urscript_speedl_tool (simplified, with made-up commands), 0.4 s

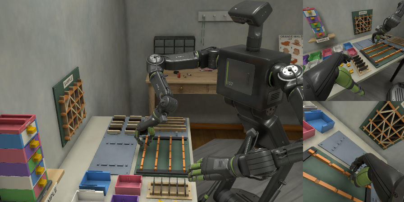R -44 679 1123, -3 100 0, -100 -3 9, 16, tips 15 31 124, 24 63 125, 6 62 125, -9 37 64, -21 39 57. L 181 586 766, -3 85 53, 97 16 -20, 96, tips 15 12 123, 21 -106 124, 4 -106 125, -13 -107 122, -28 -104 102. Base. Camera 731, -1 38 92, 100 2 0

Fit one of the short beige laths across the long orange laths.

right: speedl(in_tool([-0.073, -0.029, -0.019, -0.01, 0.03, -0.55]), a=5)
right: rq_move(213)
right: set_thumb([0.000, 0.000, 0.000])
right: set_index([0.000, -0.002, 0.002])
right: set_middle([0.000, 0.000, 0.000])
right: set_ring([0.000, 0.006, 0.001])
right: set_little([0.000, 0.000, 0.003])
left: speedl(in_tool([0.000, 0.000, 0.000, 0.00, 0.00, 0.00]), a=5)
left: rq_move(0)
left: set_thumb([0.000, 0.000, 0.000])
left: set_index([0.000, 0.000, 0.000])
left: set_middle([0.000, 0.000, 0.000])
left: set_ring([0.000, 0.000, 0.000])
left: set_little([0.000, 0.000, 0.000])
set_base([0.000, 0.000, 0.000])
